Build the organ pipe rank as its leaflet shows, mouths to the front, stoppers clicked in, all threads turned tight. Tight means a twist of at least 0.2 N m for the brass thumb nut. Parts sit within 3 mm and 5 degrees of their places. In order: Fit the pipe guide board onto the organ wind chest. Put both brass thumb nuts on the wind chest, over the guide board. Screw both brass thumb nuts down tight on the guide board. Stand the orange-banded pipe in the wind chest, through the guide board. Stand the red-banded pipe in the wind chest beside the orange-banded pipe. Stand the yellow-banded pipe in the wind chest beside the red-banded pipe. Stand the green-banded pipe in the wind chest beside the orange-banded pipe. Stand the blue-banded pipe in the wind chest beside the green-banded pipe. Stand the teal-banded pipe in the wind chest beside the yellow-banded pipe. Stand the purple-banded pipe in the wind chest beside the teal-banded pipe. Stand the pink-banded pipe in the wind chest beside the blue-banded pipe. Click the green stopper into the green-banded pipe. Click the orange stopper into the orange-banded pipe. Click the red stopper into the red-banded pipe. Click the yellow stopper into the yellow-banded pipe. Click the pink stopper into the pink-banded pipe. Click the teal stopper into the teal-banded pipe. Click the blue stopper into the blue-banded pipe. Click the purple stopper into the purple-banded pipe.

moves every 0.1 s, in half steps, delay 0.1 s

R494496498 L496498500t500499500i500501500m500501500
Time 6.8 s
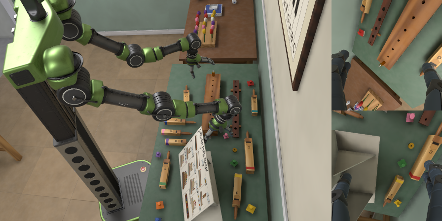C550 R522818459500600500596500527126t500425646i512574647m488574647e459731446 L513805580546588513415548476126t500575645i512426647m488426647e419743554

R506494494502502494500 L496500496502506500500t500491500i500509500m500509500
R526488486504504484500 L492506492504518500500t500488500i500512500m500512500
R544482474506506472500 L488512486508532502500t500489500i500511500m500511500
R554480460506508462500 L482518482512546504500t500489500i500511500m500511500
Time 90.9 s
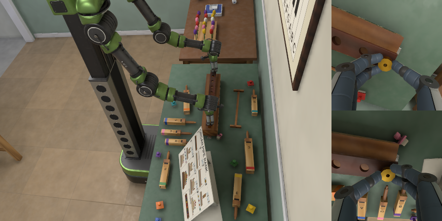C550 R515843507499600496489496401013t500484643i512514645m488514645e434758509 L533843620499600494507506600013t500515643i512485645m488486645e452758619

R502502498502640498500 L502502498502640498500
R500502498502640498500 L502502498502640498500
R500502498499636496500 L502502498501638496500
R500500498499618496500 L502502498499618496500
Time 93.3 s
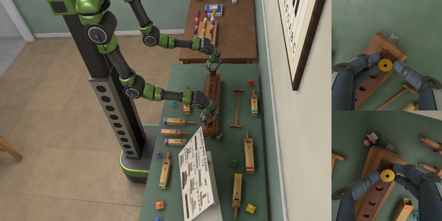C550 R515843507497600499407497463024t500479644i512520646m488520646e418762513 L534843620495600498591505541022t500520644i512480645m488481646e438762623

R498494500504366497500m500502500 L498494500503364495500
R500494500504362497500t500498501i500502500 L498494500506360497500
R498496500504360499500m500501500 L498496500506360499500t500502501i500498500
R498496500504360501500 L496496501504360501500i500498500m500499500
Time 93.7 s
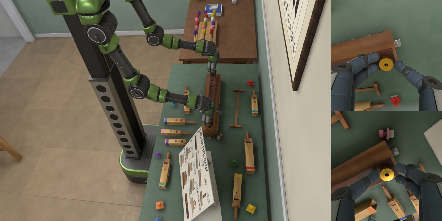C550 R515842507500600498456498410029t500476645i512523646m488523646e427760510 L534842619499600497539503592027t500522644i512479646m488478646e446760620

R496496501504360501500 L496496499504360501500t500502501
R496496501503360504500 L496494501504360501500m500499500
R496496501503360504500 L496496499503360504500m500499500
R496496501501360504500 L496496501500360502500
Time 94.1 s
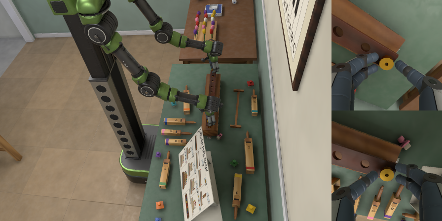C550 R515842507501600500535499406031t500475646i512524646m488523646e441755507 L533842619502600500460501592030t500524645i512477646m488477646e460754618

R496496501500360502500 L496496499498360502500
R494496499498360502500 L496496501498360502500
R494496499498360502500 L496496499496360503500
R496496499498360500500 L496496499496360501500
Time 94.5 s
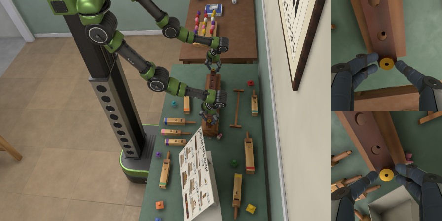C550 R515842507501600501592500462031t500475646i512524646m488523646e453748509 L533842619501600502406500534031t500524646i512477646m488477646e471748620

R498496498498360500500 L496498499496360501500
R498496498498360500500 L498498498498360500500
R498498498496360501500 L498498498498360500500
R498498498498360498500 L498498498498360498500
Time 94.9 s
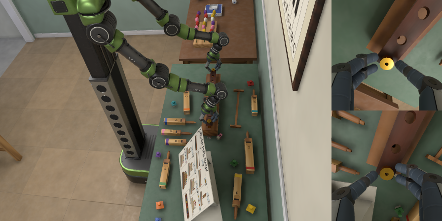C550 R515842507500600501591500541031t500475646i512524646m488523646e452749515 L533842619500600501411500455031t500524646i512477646m488477646e470749625

R498498498498360498500 L497498496498360498500
R498498498498360498500 L498498498498360498500
R498498498498360498500 L500496498498360498500
R500500498498360498500 L500498498500360498500
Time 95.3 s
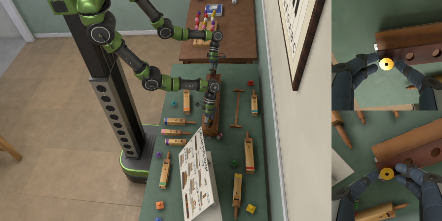C550 R515842507499600501533500594031t500475646i512524646m488523646e440756518 L533842619499600501471501404031t500524646i512477646m488477646e458755628

R500500500500360498500 L500498498499360496500
R500500500499360496500 L500498498499360496500
R500498500501360496500 L500498500499360496500
R500498500501372496500t500506500i500496500m500495500 L500498500499372496500t500495500i500504500m500505500
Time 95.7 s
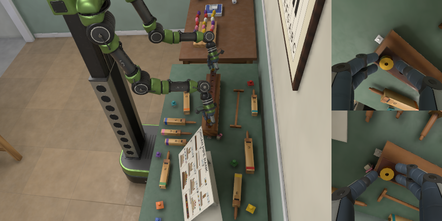C550 R515842507498600500445499584031t500475646i512524646m488523646e422761517 L533842619498600500558501419031t500524646i512477646m488477646e440761626

R500502500501394496500 L500502500501394496500
R502504500499426496500t500506500i500496500 L502502500501428496500t500495500
R502502500499460496500t500504500i500496500m500495500 L502502500501460496500t500496500i500504500m500505500
R500500500t500501499i500496500m500497500 Lt500499500i500504501
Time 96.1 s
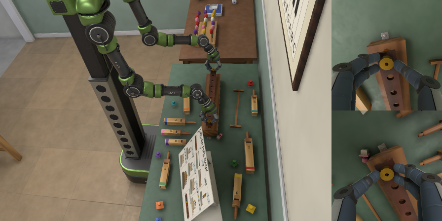C550 R515842506499600499408500540021t500481646i512520646m488519646e416762515 L534842619499600499593501464022t500520646i512480646m488481646e434762625

Rt500506498i500497499m500497499 L498500500t500499499i500499500m500501500
R498498500502512498500t500514494i500492497m500490496 L498500500500512500500t500490496i500506498m500506498
R498498500502534500500t500517493i500490496m500488495 L498500500500534500500t500481492i500513495m500513495
R498498500500566500500t500515494i500491497m500489496 L498498500500566500500t500483493i500512495m500511495
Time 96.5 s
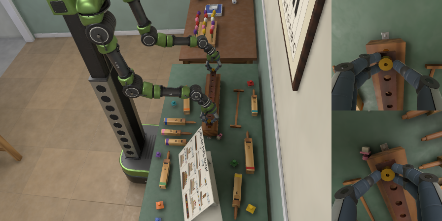C550 R515842506500600499407500537017t500483645i512517646m488517646e416763515 L534843619500600499594500467019t500518645i512482646m488483646e434763625

R496498501500596500500t500515494i500491497m500488496 L496498501500596500500i500512496m500512496
R496498501500620500500t500518492i500488496m500486495 L496498499500620500500t500482492i500513495m500513495
R496498501498632498500t500519491i500488495m500486494 L496498501500632498500t500480491i500514494m500514494
R496498501498638500500 L496498501498638498500m500515494
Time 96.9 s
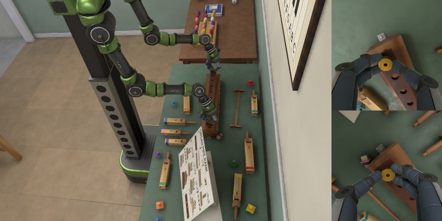C550 R515843506500600500434499575014t500484645i512515645m488516646e421762516 L534843619499600500569501428015t500516644i512484646m488485646e439762626

R496498501498640500500t500518492i500489496m500487495 L496498501498640500500
R496498501498642500500 L498496500498640502500i500514495
R498498500498642502500 L498496500498642502500
R498498502498642502500 L498496502498640502500
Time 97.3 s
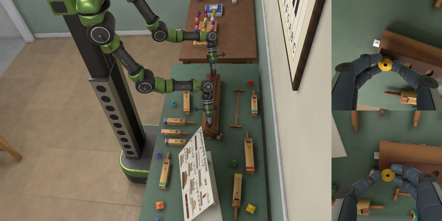C550 R515843506501600500508500600014t500484644i512515645m488516645e434758518 L533843619500600501496501400014t500516644i512484645m488485646e453758628

R498496502500640502500 L498498502498642502500
R498496502500640502500 L498498502500640502500
R498498502500640502500 L498496502500640502500
R498498502500642502500 L498496502500640502500
